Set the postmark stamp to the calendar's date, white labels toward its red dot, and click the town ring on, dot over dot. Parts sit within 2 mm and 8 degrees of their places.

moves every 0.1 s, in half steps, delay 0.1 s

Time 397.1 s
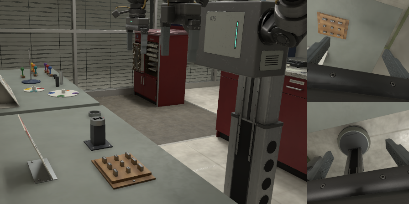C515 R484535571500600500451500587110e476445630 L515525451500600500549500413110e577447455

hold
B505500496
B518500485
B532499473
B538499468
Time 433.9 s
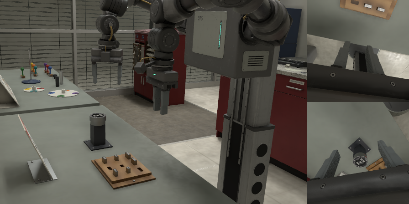C515 R458564548500600500600500496080e456472606 L507570483500600500452500588033e542479439

hold
hold
hold
hold
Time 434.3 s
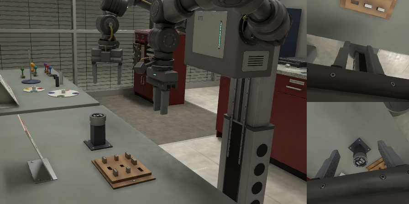C515 R458564548500600500600500496080e456472606 L507570483500600500452500588033e542479439

hold
hold
hold
hold
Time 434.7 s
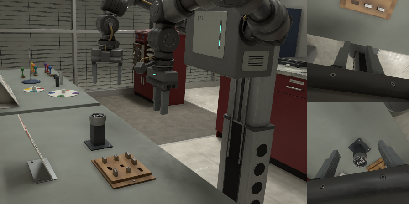C515 R458564548500600500600500496080e456472606 L507570483500600500452500588033e542479439

done
